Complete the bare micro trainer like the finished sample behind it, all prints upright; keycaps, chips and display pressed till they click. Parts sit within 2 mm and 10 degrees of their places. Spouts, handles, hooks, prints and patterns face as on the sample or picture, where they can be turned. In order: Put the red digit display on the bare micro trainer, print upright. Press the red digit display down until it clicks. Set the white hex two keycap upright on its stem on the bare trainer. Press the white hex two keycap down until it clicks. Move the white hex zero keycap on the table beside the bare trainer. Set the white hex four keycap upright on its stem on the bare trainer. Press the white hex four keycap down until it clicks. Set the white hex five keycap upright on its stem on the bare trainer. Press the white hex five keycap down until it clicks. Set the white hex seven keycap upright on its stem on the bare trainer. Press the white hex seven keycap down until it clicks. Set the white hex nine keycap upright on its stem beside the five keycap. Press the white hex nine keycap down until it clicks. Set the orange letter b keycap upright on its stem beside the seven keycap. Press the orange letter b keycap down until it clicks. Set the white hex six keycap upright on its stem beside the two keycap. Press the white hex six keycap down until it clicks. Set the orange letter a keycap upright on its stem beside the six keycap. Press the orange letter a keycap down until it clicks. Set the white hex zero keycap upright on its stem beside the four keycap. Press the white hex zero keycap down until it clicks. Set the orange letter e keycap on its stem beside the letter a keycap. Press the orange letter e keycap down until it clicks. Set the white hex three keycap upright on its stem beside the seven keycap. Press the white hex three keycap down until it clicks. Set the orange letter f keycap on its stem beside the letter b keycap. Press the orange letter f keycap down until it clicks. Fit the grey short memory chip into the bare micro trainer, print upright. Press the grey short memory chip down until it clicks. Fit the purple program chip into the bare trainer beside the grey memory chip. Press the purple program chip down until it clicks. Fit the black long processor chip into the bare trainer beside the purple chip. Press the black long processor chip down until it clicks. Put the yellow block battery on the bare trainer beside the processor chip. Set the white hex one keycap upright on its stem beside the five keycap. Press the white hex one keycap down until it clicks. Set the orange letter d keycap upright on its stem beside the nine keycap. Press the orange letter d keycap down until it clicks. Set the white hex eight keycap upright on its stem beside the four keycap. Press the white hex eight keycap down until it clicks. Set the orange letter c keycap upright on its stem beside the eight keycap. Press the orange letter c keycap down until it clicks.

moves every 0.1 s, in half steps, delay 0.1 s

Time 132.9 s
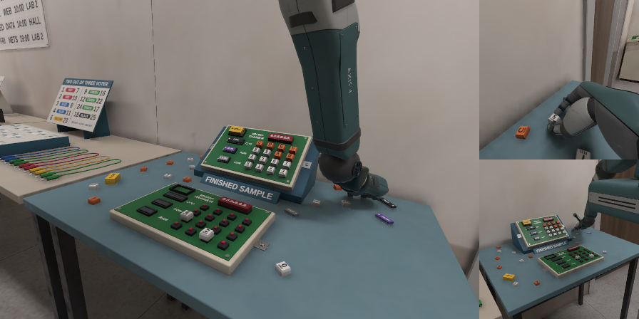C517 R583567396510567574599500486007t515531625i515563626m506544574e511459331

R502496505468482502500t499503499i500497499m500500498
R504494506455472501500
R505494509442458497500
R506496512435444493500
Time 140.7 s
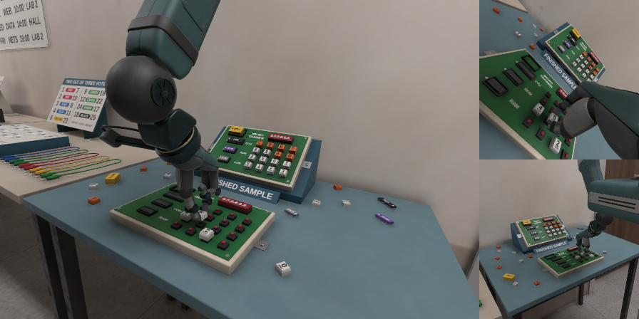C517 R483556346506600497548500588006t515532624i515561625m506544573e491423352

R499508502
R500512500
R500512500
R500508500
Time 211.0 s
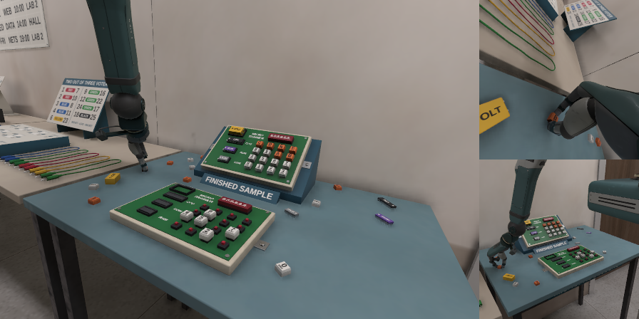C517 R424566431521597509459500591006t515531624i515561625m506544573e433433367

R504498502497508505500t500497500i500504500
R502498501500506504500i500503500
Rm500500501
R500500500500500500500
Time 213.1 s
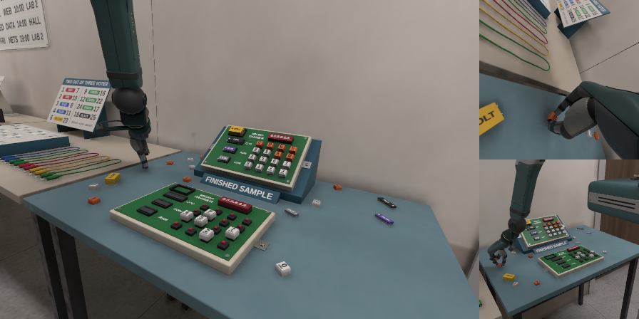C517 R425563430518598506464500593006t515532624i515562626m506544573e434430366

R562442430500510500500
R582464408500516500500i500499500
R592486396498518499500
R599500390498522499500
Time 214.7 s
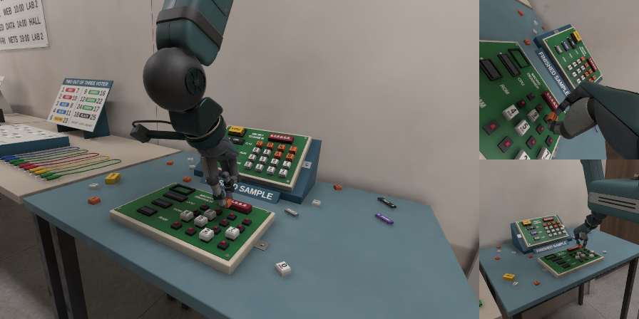C517 R494552351517598493538500592006t515532624i515562625m506544573e493415348

R530524470498514499500
R514518489
R506508496
R503502499501500498500
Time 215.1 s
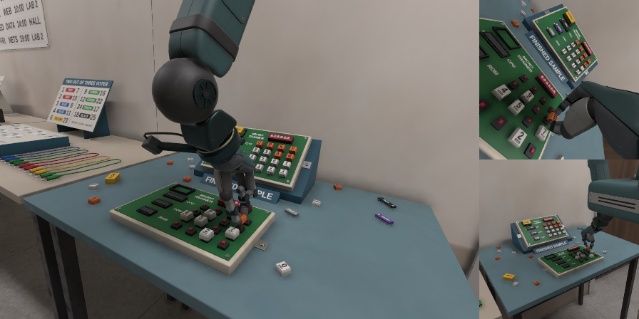C517 R501556344516598490549501587006t515532624i515562625m506544573e501419342

hold
hold
R500504500
R499510497
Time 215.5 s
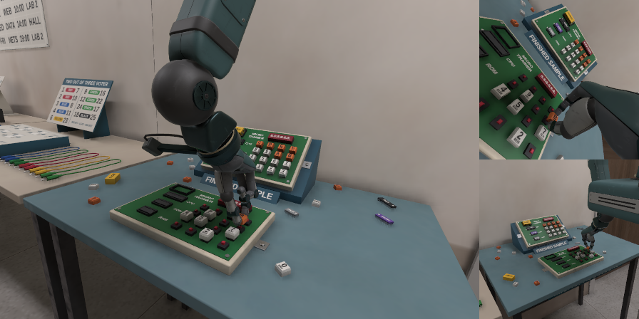C517 R501556343517598491549500587006t515532624i515562625m506544573e502420342

R499514497
R500514500
R500510500
hold
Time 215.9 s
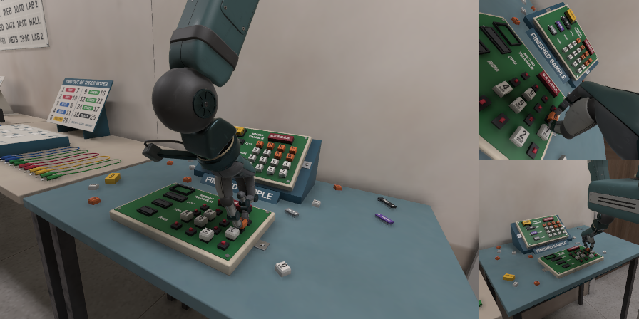C517 R501558343517598491549500587004t514534624i515563625m506544573e502422343

hold
R499504502
R501502503t500499500i500499500
R501496503i500501500
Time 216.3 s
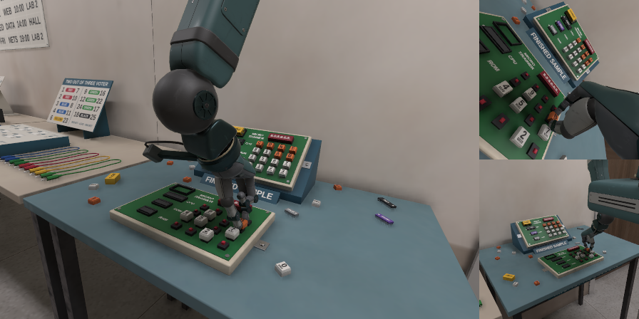C517 R501558343517598491549500587004t514535623i515563626m506544573e502423343

R501486503499502502500t500497500i500504500
R498472499503510508500t500495500i500506500
R495462493508524515500t501490501i500508500m500500501
R488472483515548529500
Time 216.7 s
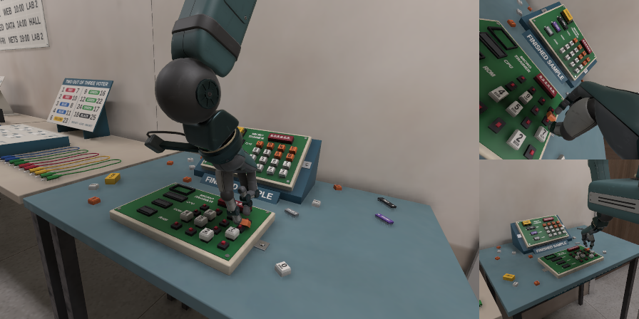C517 R501556344514599491551501586009t514532624i515566626m506544573e502419342

R484488479519566540500t501493501i500503500
R485498480518562537500
R489500486512546526500t500498500
R495502493505524513500
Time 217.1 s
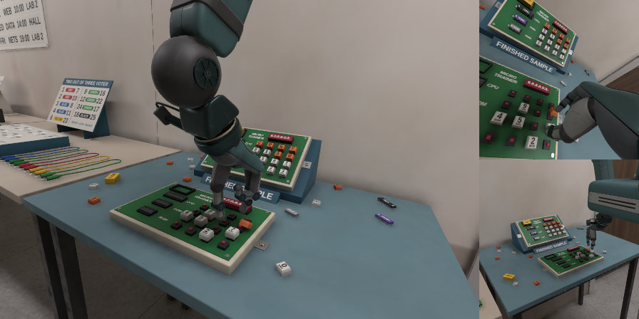C517 R497552340487599503581509558021t515522625i515572626m507544574e503414339

R499500497502508505500
hold
hold
hold
R500502504495496502500
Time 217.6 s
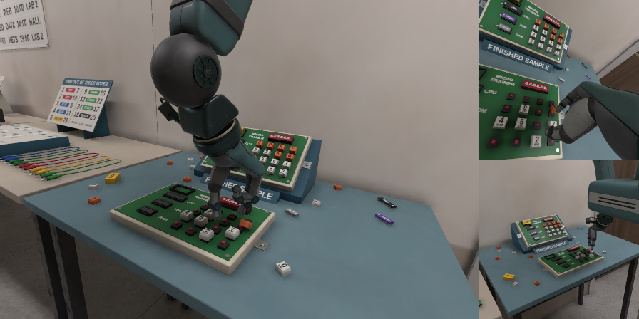C517 R496552340484598505584511552021t515522624i515572626m507544574e503414338

R499506511490490506500
R499510520482482509500
R500514524476478513500
R499520521481482511500
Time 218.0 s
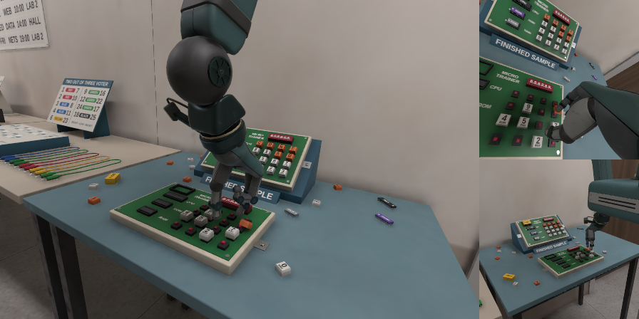C517 R496554342479598495579520558021t515522624i515572626m507544574e502412339

R498524513490490506500
R498522504496496503500
R501514503
R503508499
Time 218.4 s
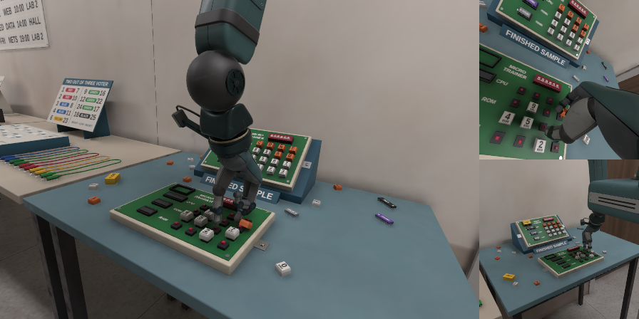C517 R496558344476596487574527562021t515522624i515572626m507544574e500412341

R504504497
R506500496500502500500
R509498495500504500500
R512498494500504500500
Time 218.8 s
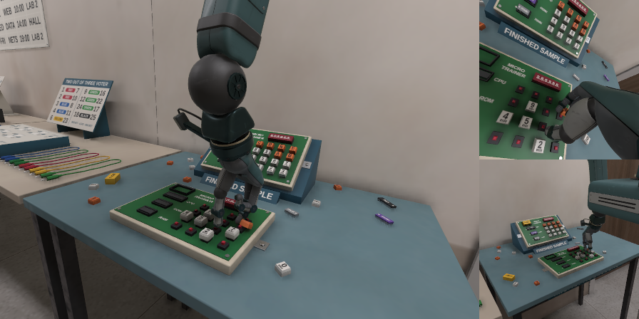C517 R497559344475596487574528561021t515522624i515572626m507544574e501413341

R510500494500504500500
R509500495
R509500495500502500500
R506500496500502500500
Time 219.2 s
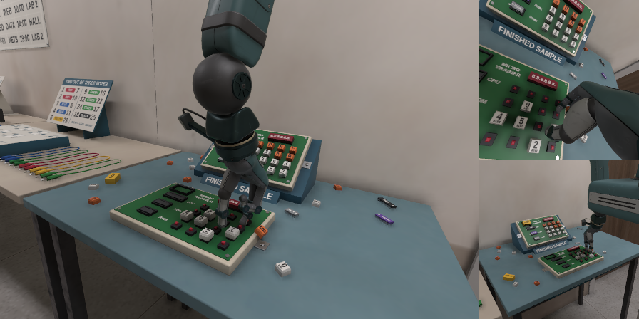C517 R499558343475596487576528559021t515522624i515572626m507544574e502413339

hold
R500498500
R497492501
R497480501501498498500
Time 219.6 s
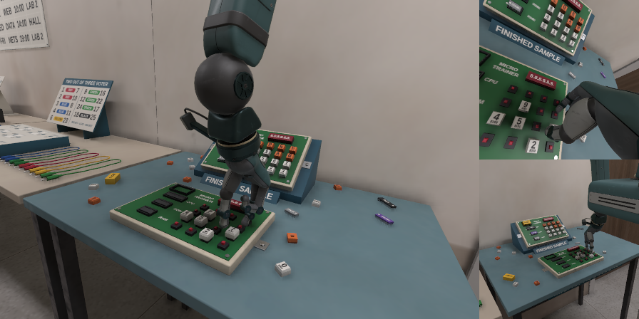C517 R499558342475596487576528558021t515522624i515572626m507544574e503413339

R502472501501492494500
R513478502505476480500
R522490504506460465500
R522500504506456459500
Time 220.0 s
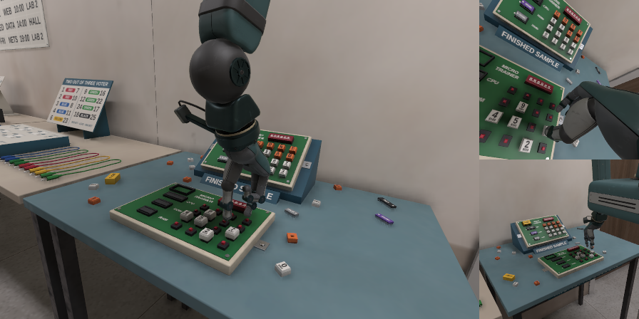C517 R501554343485598487571519567021t515522624i515572626m507544574e502409338

R521502503504460460500
R516502503501470470500
R510502503501482479500
R504502500501492489500
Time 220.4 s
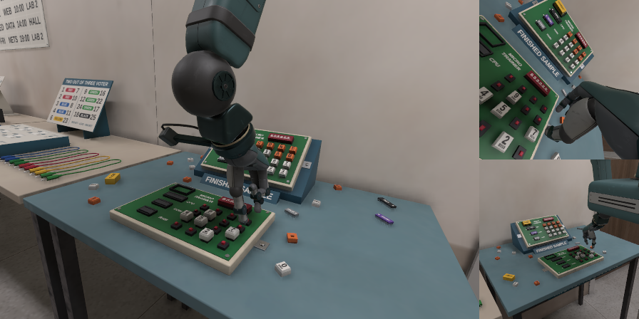C517 R506554344513599489555502584021t515522624i515572626m507544574e503415339

hold
hold
hold
R506500501498494495500t500502500i500498500
R514502502496486485500m500500499
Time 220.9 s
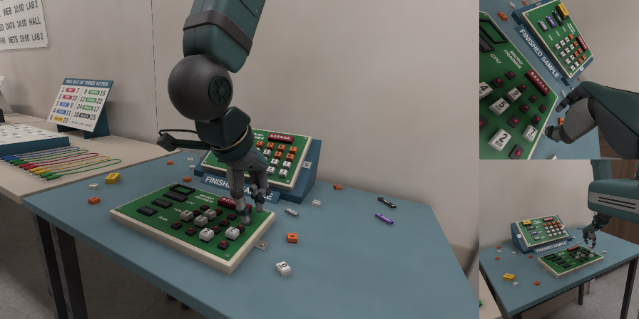C517 R506554343516598490553500585021t515522624i515572626m507544574e504417339

R525502503493474472500m500499500
R533502505490464460500t500502500i500498500
R544504506486456447500
R551508504481454438500i500498500
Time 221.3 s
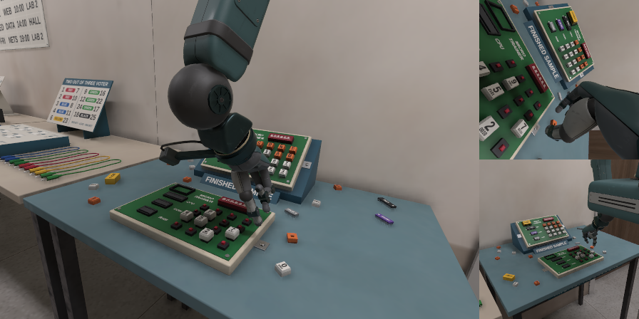C517 R512554344535593490537496593018t515524624i515570626m507543574e505420339

R551516504480462444500
R545524504485474457500
R530530503492488476500
R515528501
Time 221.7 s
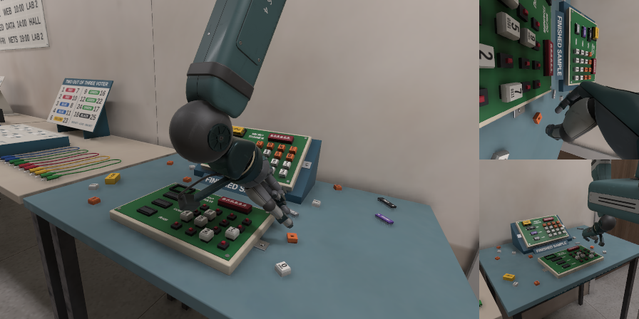C517 R523557345569572493511499599016t515525624i516568626m507543574e508432339

R504518500
R500506500500500500500
hold
hold
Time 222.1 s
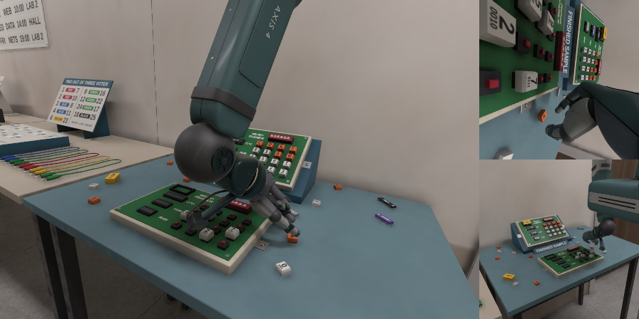C517 R525560346572569494509500600016t515525624i516568626m507543574e508437338

R500504500
R498508499
R498516499
R498520499
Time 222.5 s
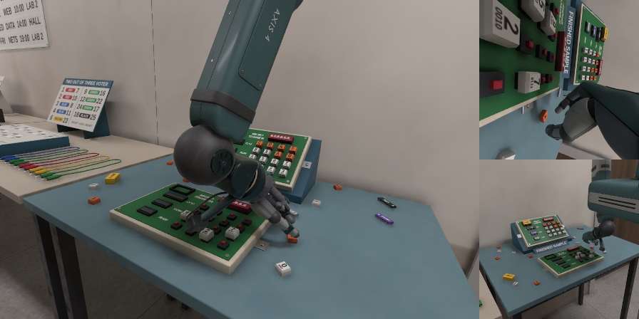C517 R525562345572569494509500600016t515525624i516568626m507543574e508438338

R498524499
R498524499
R498518499
R500512500
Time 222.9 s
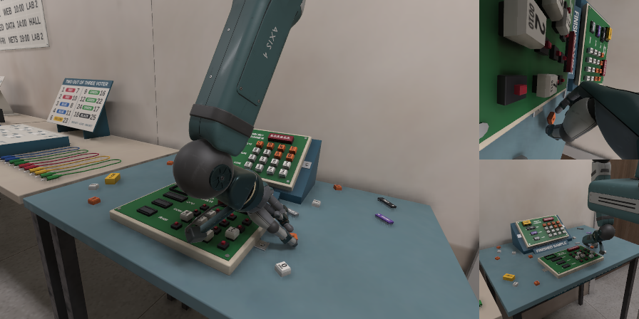C517 R524566345572569494509500600016t515525624i516568626m507543574e508442338

hold
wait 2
Rt500505500i500494500
hold
Rt500505500i500493500
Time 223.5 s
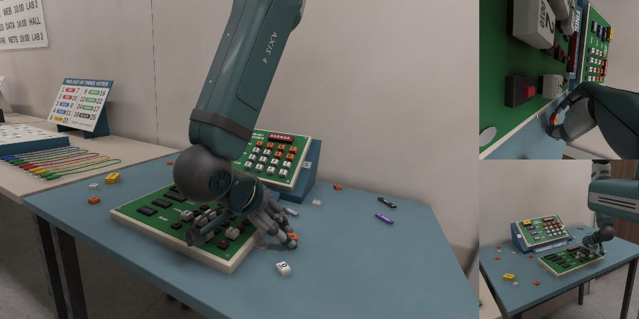C517 R524567345572569494509500600016t515525624i515568626m507543574e508444338

Rt501505500i501493500
R498502499t501505500i501493500
Rt500505500i501492499
Rt501501499i501495498
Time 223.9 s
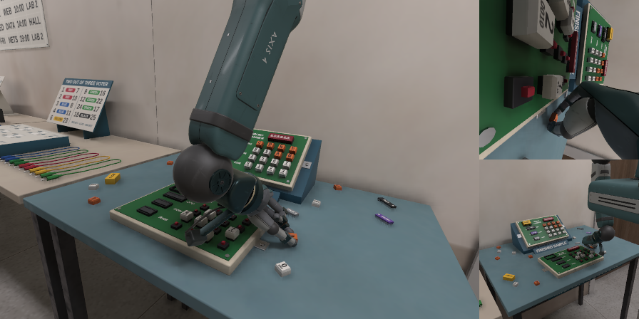C517 R524567346572569494509500600006t515531625i515562627m507543574e508444338

Ri501496498m500500499
hold
hold
hold
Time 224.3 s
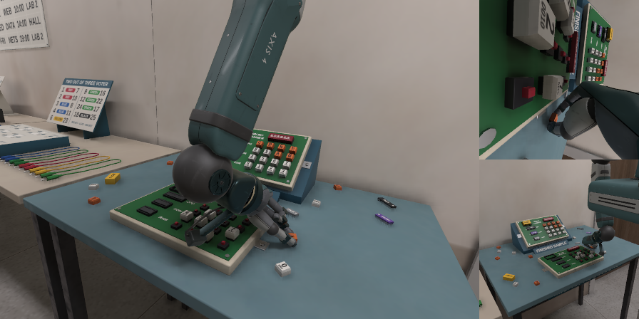C517 R524567346572569494509500600007t515530624i515561626m507543573e508444338

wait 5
R500500500m500500499
hold
hold
Rm500500499
R501498498
hold
R502494501501504507500
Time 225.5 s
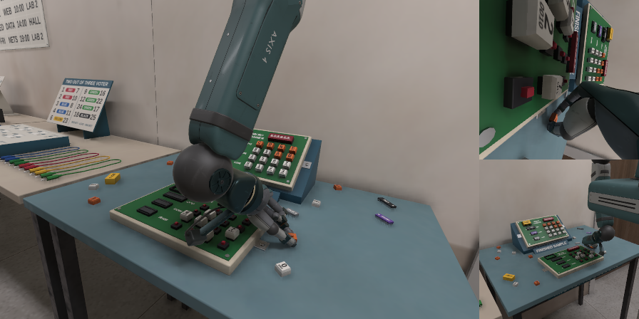C517 R524567345572570494509500600007t515530624i516560626m507543572e508443338

R504492502503510517500
R507488503507522532500
R510488503509534546500
R511490501517550557500
